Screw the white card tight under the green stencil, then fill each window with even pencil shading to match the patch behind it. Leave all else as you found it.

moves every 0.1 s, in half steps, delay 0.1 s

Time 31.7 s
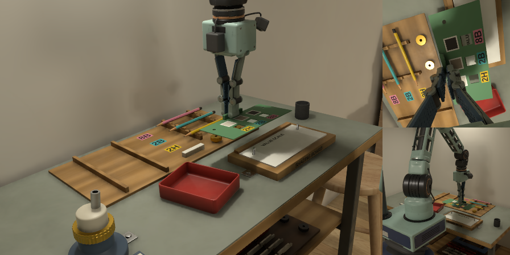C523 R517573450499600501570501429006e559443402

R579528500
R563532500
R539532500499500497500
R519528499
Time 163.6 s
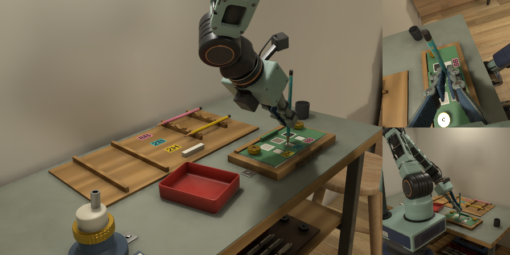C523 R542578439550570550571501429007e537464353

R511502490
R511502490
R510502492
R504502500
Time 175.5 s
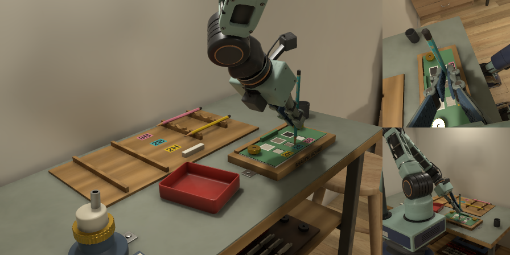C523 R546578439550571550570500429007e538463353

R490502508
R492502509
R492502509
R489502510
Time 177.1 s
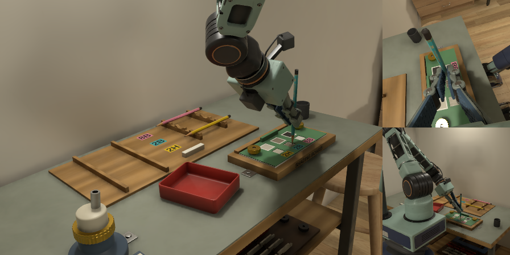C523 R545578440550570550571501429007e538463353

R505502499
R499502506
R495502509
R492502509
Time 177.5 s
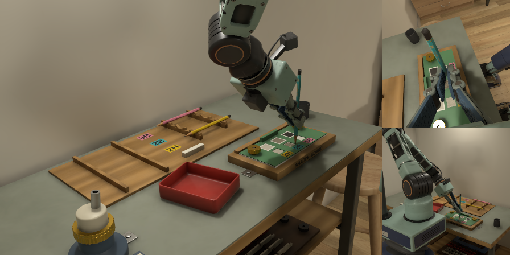C523 R546578440550571550570500429007e538463353

R490502508
R492502509
R492502509
R489502510
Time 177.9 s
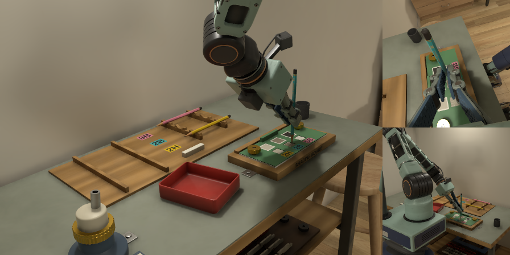C523 R545578441551570550570500429007e537464354

R489502510
R492502509
R495502501
R493502496
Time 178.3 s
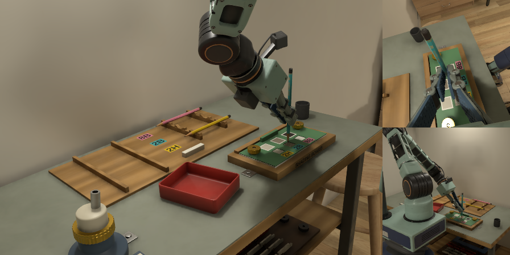C523 R543578443551571549570499429007e536464355

R491502492
R491502492
R491502492
R491502492
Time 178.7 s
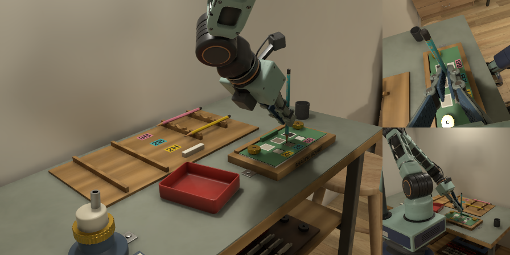C523 R542578442551570550570500429007e536465354

R491502492
R491502492e504494505
R492502493e504494505
R494500494
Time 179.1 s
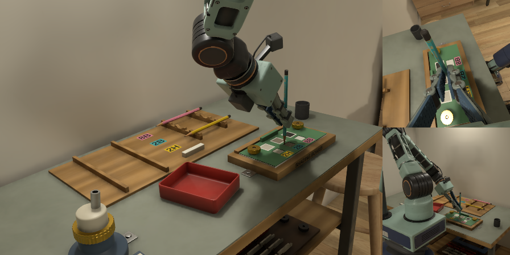C523 R540578440551570550570500429007e536465354

R499498497
R507492504
R516486509
R519488511
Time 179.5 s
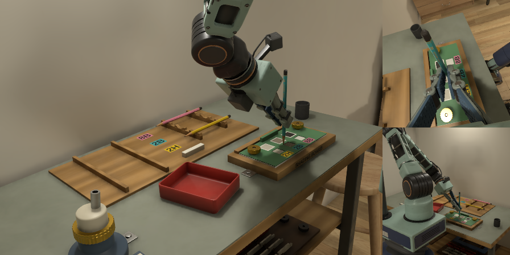C523 R540577440550571550570500429007e537464354

R514492508
hold
hold
hold
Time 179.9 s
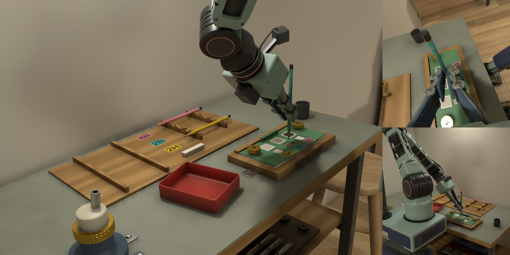C523 R543575442550571550570500429007e538462355

R493478505499500502500
R483458513495500504500
R468462523484500516500
R455478534472500528500
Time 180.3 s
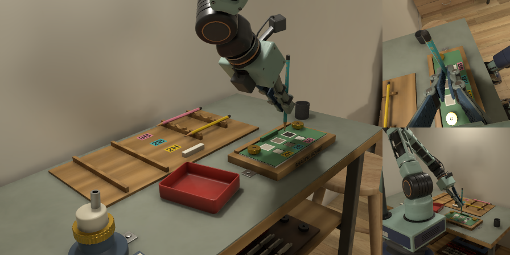C523 R540570443548574548570500429007e541458356

R446492540466500534500
R444498541465500535500
R442502540464500537500
R443504543464500537500
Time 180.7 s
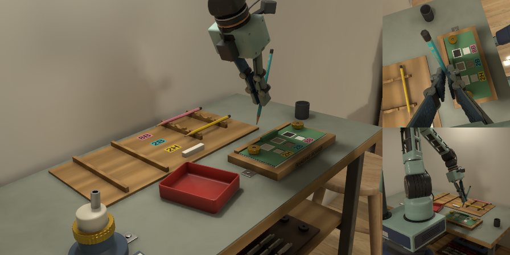C523 R529568452528592527570499429007e549447377

R444506541466500538500
R442508540466500538500
R445510539466500538500
R445512539465500535500
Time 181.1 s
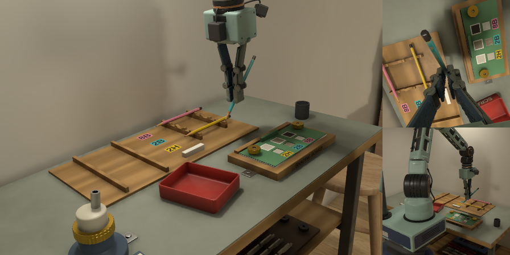C523 R516569461502600501570500429007e553446398

R443516538465500535500
R443520538464502537500
R446522538466502538500
R447526536466500538500
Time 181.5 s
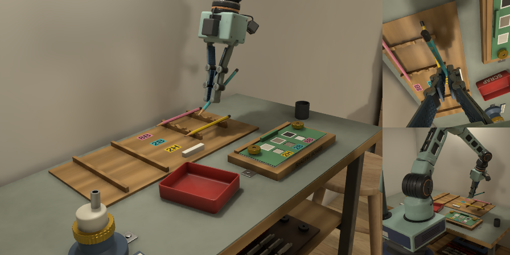C523 R505572470477594476570499429007e553454419

R448532534464500537500
R451538532465502535500
R461550528474502529500
R467560520482502519500
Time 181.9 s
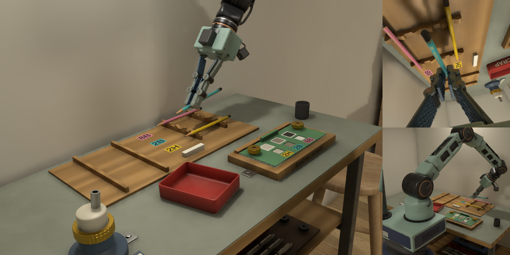C523 R494578478454577455571500429007e554471442

R478558510
R492548502496500502500
R499532497
R501522498
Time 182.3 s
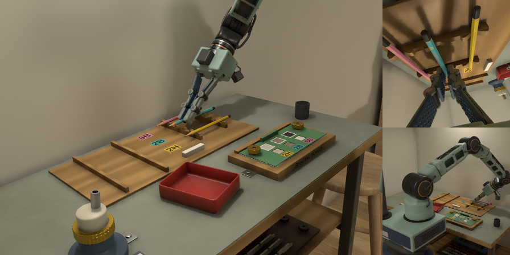C523 R490589480450570450571500429007e554485452

hold
hold
R500502500
R500502500
hold
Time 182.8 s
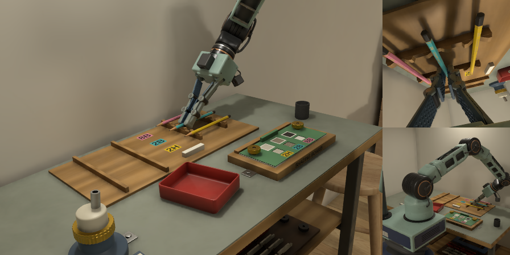C523 R490591480450571450570500429007e554487452

hold
R500500500500500500515
hold
hold
hold
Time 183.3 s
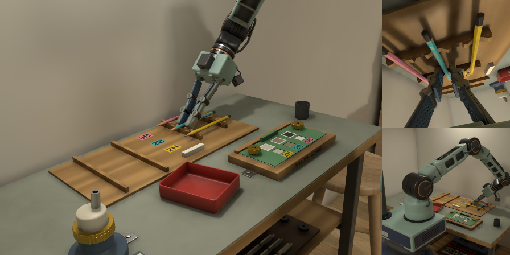C523 R490591480450571450570500429022e554487452

R505492507
R512478519
R508468537500500500508
R492466558
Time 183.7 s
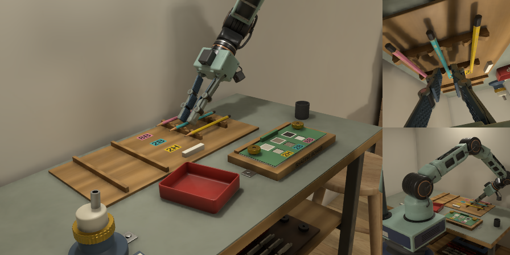C523 R492588483450571450570500429022e555486452

R477476559
R472494539
R477502519
R489504507
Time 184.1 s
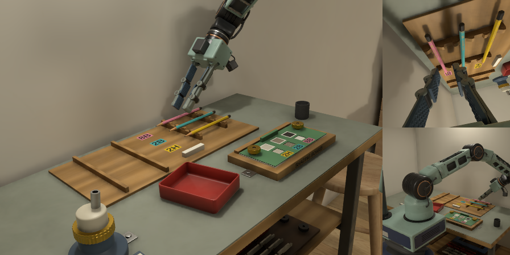C523 R487584493451571450571499429030e555494456

hold
R500500500
hold
R496506495500500500490
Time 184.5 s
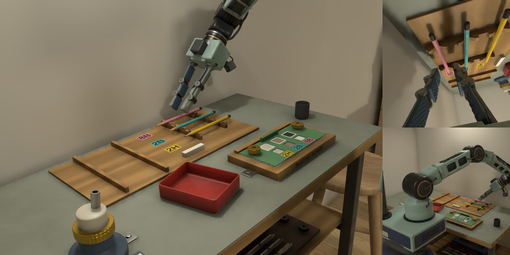C523 R487584493450571450571500429030e555496457

R488520488
R482528483
R482526483
R485520486
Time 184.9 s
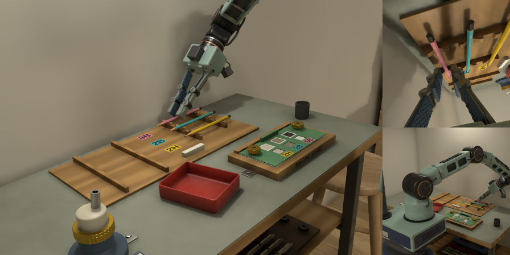C523 R484588491450571450571499429020e553497456

R490516489
R494510494
R497504498
hold
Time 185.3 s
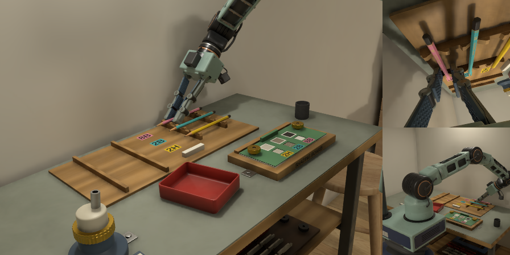C523 R482591489450571450571500429020e552499456

R500500500502500501480
hold
hold
hold
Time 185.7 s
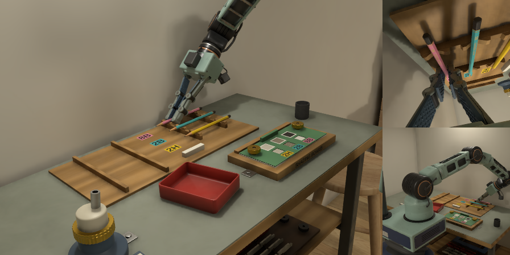C523 R482591489450571450571500429008e552498456

hold
hold
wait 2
R501474498
R505448496502500497500e497456482
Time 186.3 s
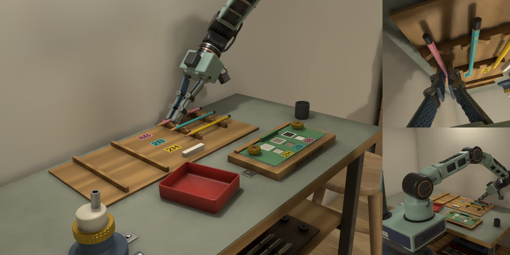C523 R482591489450571450571500429007e552498456

R520436489513500486500e487418455
R535438479524500475500
R550446469531500467500
R561458464533498464500
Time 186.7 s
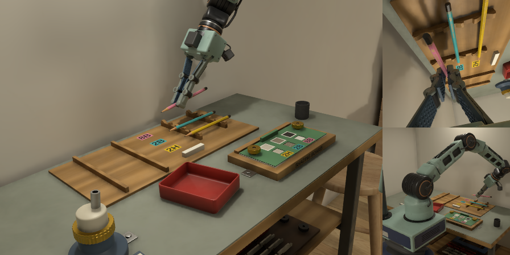C523 R487578486458582460570501429007e550482447

R566472462533498464500
R569476461533500464500
R570480460533500464500
R570486460531498463500
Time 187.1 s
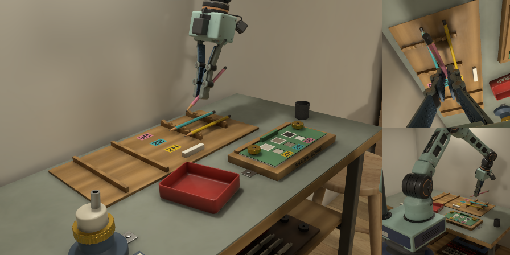C523 R502571478481597483570501429007e549460425

R571490458531498463500
R571492458533500464500
R570494460533500464500
R573496459534500462500
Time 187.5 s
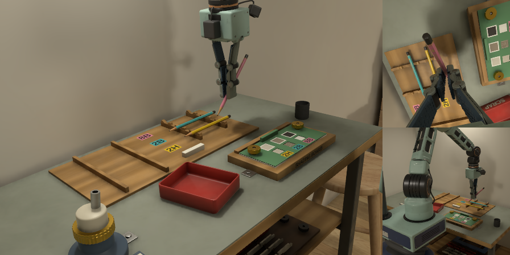C523 R517569469506600507570501429007e549450404

R573498459534500462500
R571500458535500465500
R570502460536500463500e463530388
R570504460534500462500e456546384
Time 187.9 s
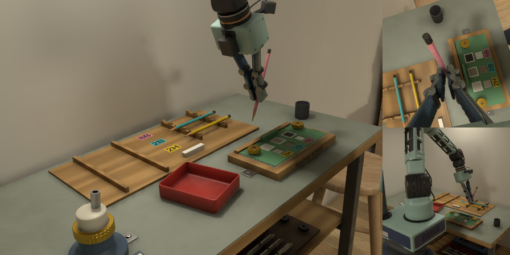C523 R532569460530590531570501429007e546449383

R570508460533500464500e457560387
R569514461530500469500e460568393
R554522471518500481500e473552431
R538530478507500492500e483530469
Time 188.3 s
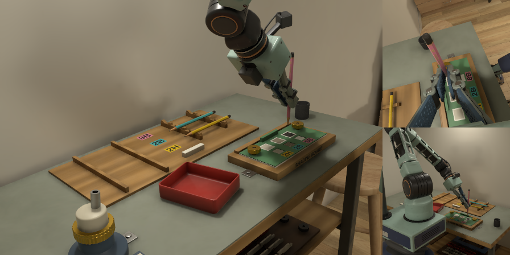C523 R547572451549572549571500429007e538460359

R520524489e492510493
hold
hold
hold
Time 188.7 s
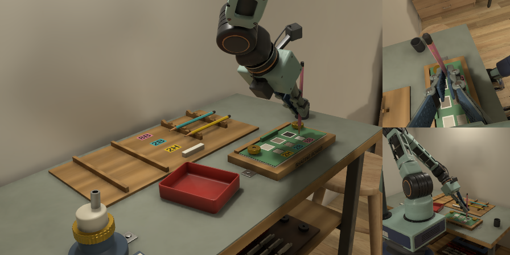C523 R551576449550571550571500429007e536464355

R500500500
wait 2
R500502500
R502504501
R500504500
R500504500
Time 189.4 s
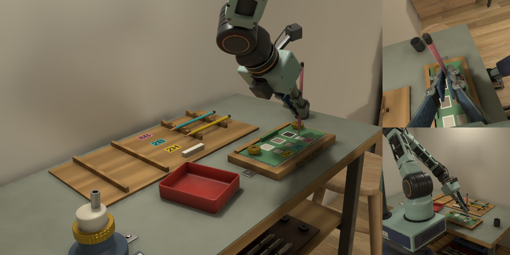C523 R551576449550571550571500429007e536464355

R500504500
R500504500
R500504500
R500504500
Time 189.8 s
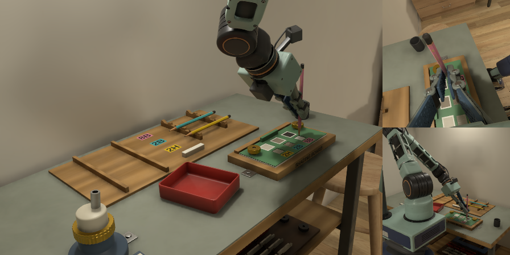C523 R551577449550571550571500429007e535465355

R500504500
R500504500
R500500500
hold
hold
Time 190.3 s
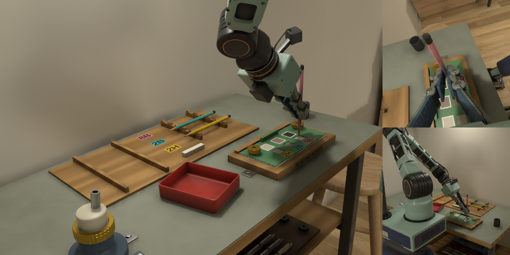C523 R551577449550571550571500429007e535465355

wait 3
R500500504
R500502507
R500502507
R500502507
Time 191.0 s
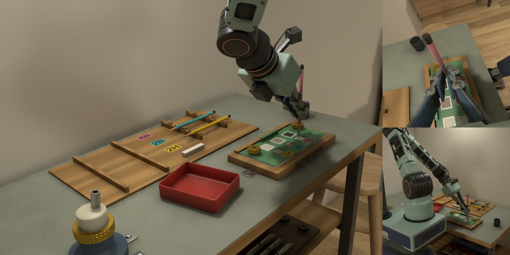C523 R551577450550571550571500429007e534465356

R502502504
R505502499
R507502495
R510502492
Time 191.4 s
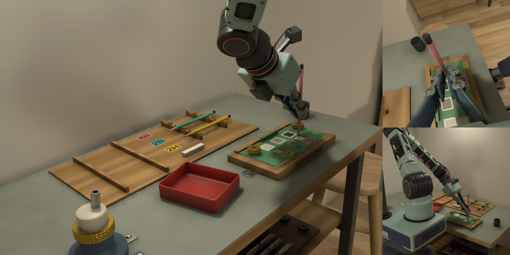C523 R551577451550571550571500429007e534465356

R510502492
R510502492
R510502492
R510502492
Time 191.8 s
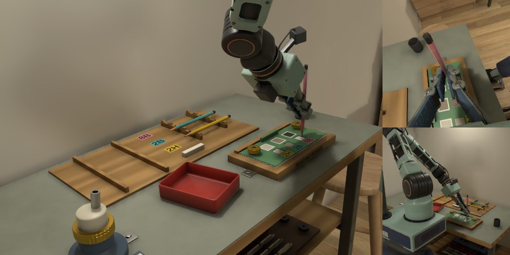C523 R553577449550571550571500429007e535465355

R510502492
R510502492
R502502492
R494502494
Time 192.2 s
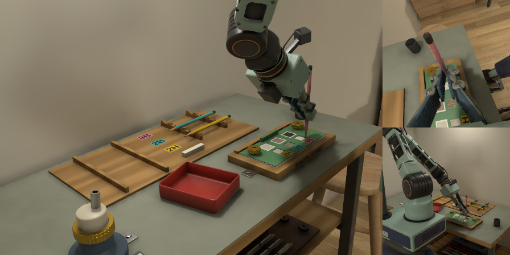C523 R554577447550571550571500429007e536464354

R491502492
R492502493
R492502493
R492502493
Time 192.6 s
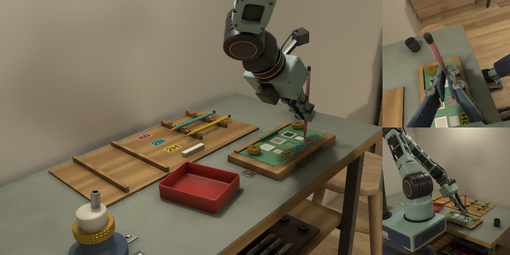C523 R553577446550570550571500429007e536465353

R491502492
R492502490
R491502492
R492502493
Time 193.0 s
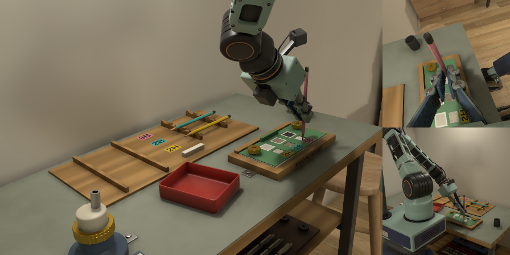C523 R552577444550570550570500429007e537465352

R494502499
R496502502
R494502506
R490502508
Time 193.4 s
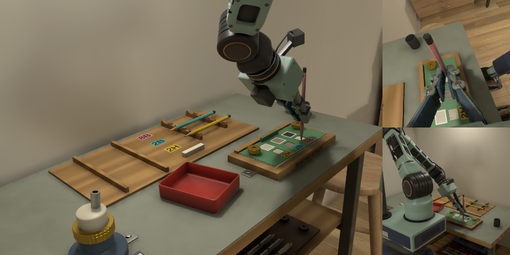C523 R551577444551570550570500429007e537465352

R489502510
R490502508
R490502508
R490502508
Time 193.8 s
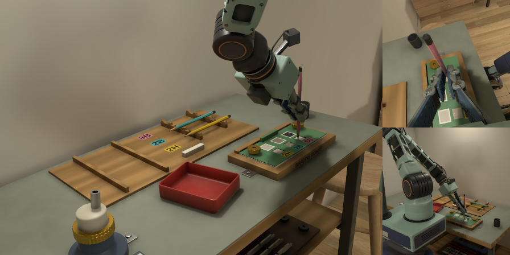C523 R549577446551571550570499429007e536466353

R489502510
R490502508
R498502503
R505502499
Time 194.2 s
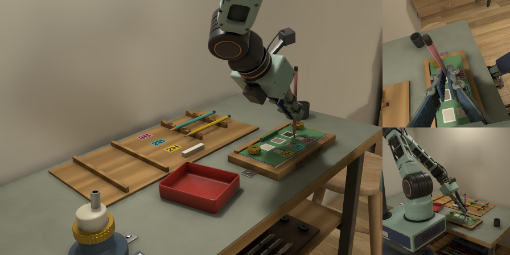C523 R547577447551571550570499429007e535466354

R509502496
R511502493
R511502490
R511502490
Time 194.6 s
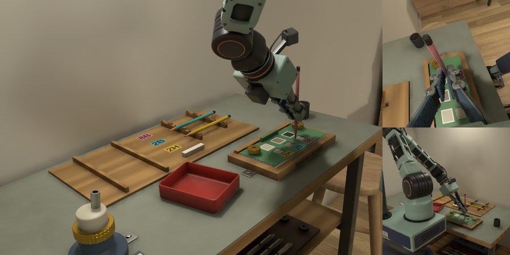C523 R548577447550571550571500429007e535466353

hold
hold
hold
R505502496
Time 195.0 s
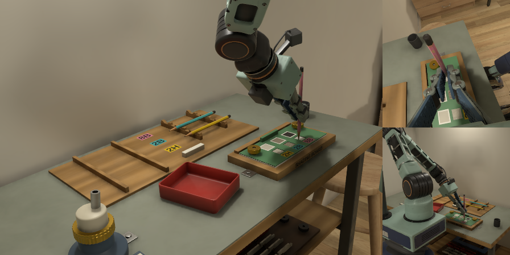C523 R550577445550571550571500429007e536465352

R507502492
R510502492
R510502492
R504502498
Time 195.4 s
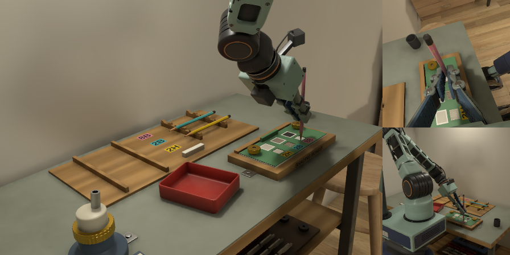C523 R551577444550571550571500429007e537465352

R497502505
R495502509
R492502509
R490502508
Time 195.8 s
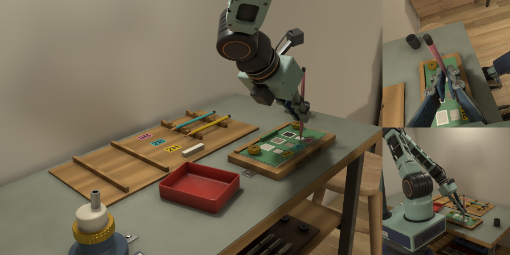C523 R550577445550571550570500429007e536465352

R490502508
R492502509
R492502509
R492502509
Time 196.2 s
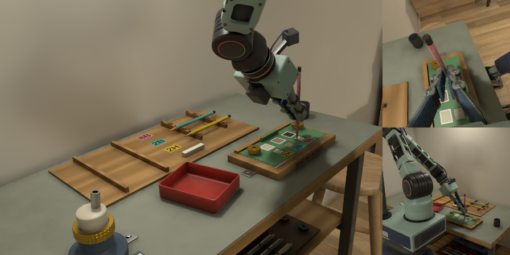C523 R549577447550571550570500429007e535466354

R492502509
R498502503
R504502498
R507502495
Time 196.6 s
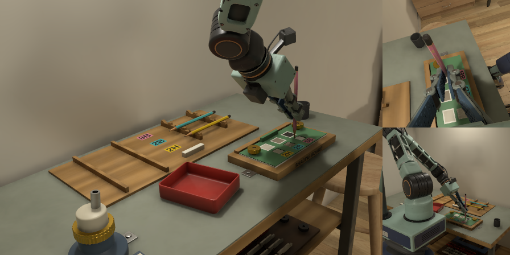C523 R548577448550571550571500429007e535466355

R510502492
R511502490
R511502490
R510502492
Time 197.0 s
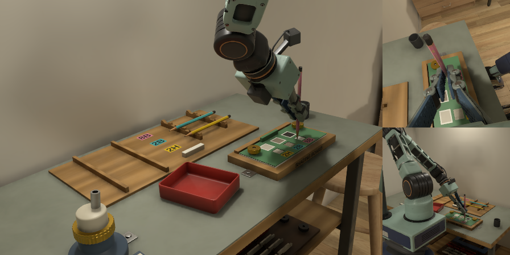C523 R549577446550571550571500429007e536466353

R510502492
R510502492
R510502492
R504502498
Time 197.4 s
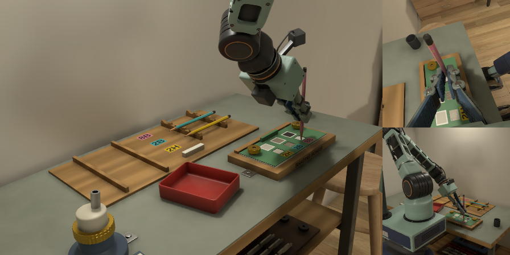C523 R551577444550571550571500429007e537465352

R497502505
R495502509
R492502509
R492502509
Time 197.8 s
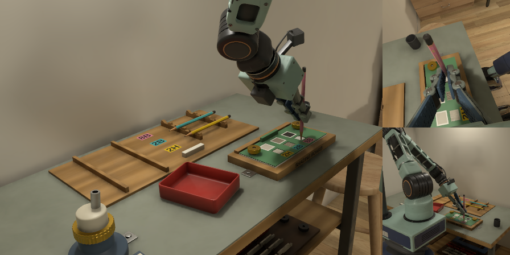C523 R551577445550571550570499429007e536465352

R489502510
R489502510
R492502509
R492502509
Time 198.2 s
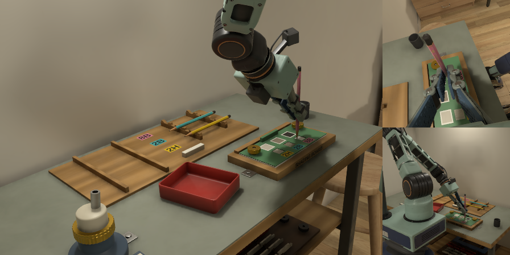C523 R549577447550571550570500429007e535466354

R492502509
R498502503
R504502498
R508502493
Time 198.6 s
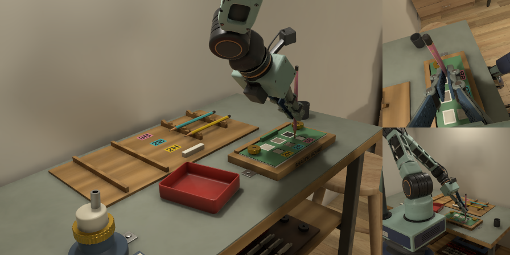C523 R548577448550571550570500429007e534466355

R510502492
R510502492
R510502492
hold
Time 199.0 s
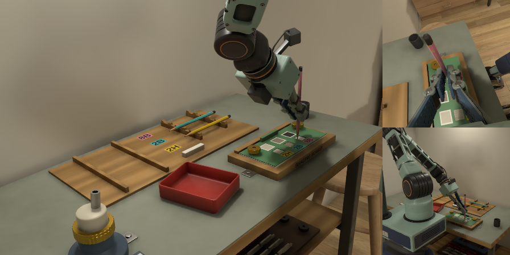C523 R549577446550571550571500429007e536466353

R504502498
hold
hold
R505502496
R508502493
